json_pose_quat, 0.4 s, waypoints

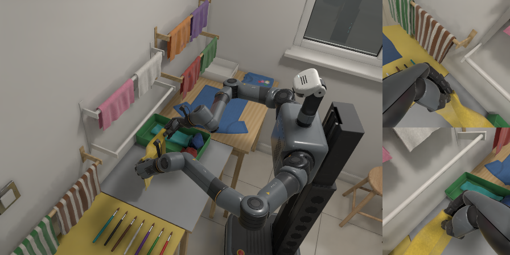R 645 -30 277, 63 50 -60, 31 -86 -40, 0, tips 17 45 121, 24 57 125, 6 55 124, -13 51 121. L 704 165 280, 24 -77 -59, -74 -54 40, 0, tips 15 -44 121, 24 -57 125, 6 -56 124, -13 -51 121. Base. Camera 465 1039 1346, 4 -73 -68, -99 -12 7
{"right": {"position": [0.645, -0.030, 0.277], "rotation": [0.254, -0.891, -0.065, -0.371], "gripper": 0.000, "thumb": [0.017, 0.045, 0.121], "index": [0.024, 0.057, 0.125], "middle": [0.006, 0.055, 0.124], "ring": [-0.013, 0.051, 0.121]}, "left": {"position": [0.704, 0.165, 0.280], "rotation": [0.355, 0.830, -0.325, 0.284], "gripper": 0.000, "thumb": [0.015, -0.044, 0.121], "index": [0.024, -0.057, 0.125], "middle": [0.006, -0.056, 0.124], "ring": [-0.013, -0.051, 0.121]}, "base": [0.000, 0.000, 0.000]}

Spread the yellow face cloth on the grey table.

{"right": {"position": [0.643, -0.030, 0.278], "thumb": [0.021, 0.069, 0.108], "index": [0.022, 0.038, 0.116], "middle": [0.006, 0.048, 0.120]}, "left": {"position": [0.702, 0.165, 0.282], "rotation": [0.354, 0.829, -0.325, 0.285], "thumb": [0.020, -0.069, 0.108], "index": [0.022, -0.038, 0.116], "middle": [0.006, -0.049, 0.120]}}
